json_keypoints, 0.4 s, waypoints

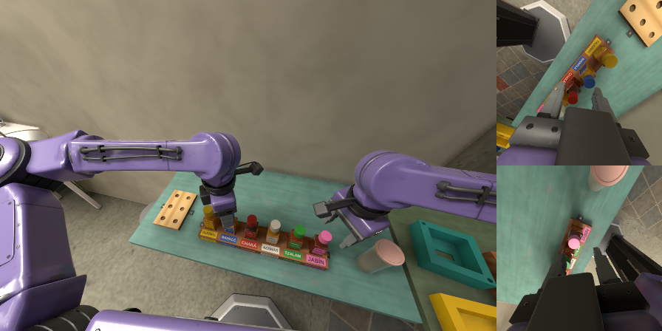R 317 -199 951, 1 0 -100, -91 -42 -1, 53. L 342 86 953, 0 0 -100, 94 35 0, 54. Base. Head 5 46. Camera 130 7 1360, 69 6 -72, 9 -100 0
{"right": {"points": [316.4, -199.6, 1070.9, 350.6, -184.0, 951.1, 283.9, -214.8, 950.6]}, "left": {"points": [341.6, 86.0, 1073.4, 376.3, 98.8, 953.5, 307.3, 73.3, 953.4]}, "base": [0.0, 0.0, 0.000], "head": [0.088, 0.804]}

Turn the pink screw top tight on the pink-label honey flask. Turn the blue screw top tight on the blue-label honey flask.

{"right": {"points": [305.3, -204.1, 1079.7, 338.3, -186.9, 959.9, 273.3, -221.2, 959.6]}, "left": {"points": [326.4, 85.7, 1079.4, 360.5, 98.8, 959.3, 291.5, 73.2, 959.5]}, "base": [-0.1, 0.0, 0.000], "head": [0.090, 0.804]}
